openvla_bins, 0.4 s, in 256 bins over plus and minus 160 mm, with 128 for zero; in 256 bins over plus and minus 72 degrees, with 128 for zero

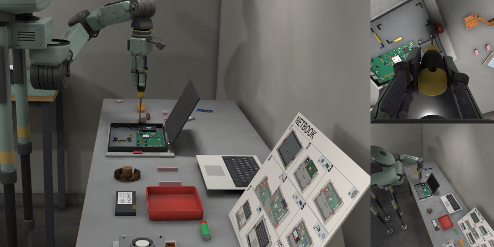R -154 -153 1967, -4 96 28, 33 -25 91, 31. Base. Camera 592, 4 -96 -28

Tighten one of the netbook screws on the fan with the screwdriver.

127 128 129 131 51 106 45 128 128 128
